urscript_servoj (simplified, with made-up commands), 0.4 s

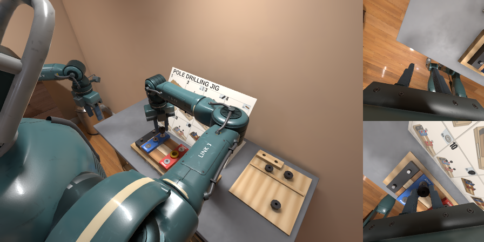R joints 86 10 -90 84 -94 89 -151, 457 21 109, 0 0 -100, 71 -70 0, 29. L joints 99 73 -100 123 -88 88 -130, 364 305 143, -1 0 -100, 1 -100 0, 47. Torso joints 412. Base. Camera 35 -318 618, 65 37 -66, 48 -88 -2
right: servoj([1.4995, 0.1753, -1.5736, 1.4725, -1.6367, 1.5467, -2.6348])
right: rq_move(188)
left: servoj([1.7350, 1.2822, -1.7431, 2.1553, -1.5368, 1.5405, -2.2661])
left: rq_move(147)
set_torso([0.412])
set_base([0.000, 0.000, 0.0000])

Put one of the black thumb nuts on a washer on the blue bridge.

right: servoj([1.4777, 0.1738, -1.5883, 1.4667, -1.6540, 1.5243, -2.6373])
right: rq_move(253)
set_base([0.000, 0.000, -0.0001])
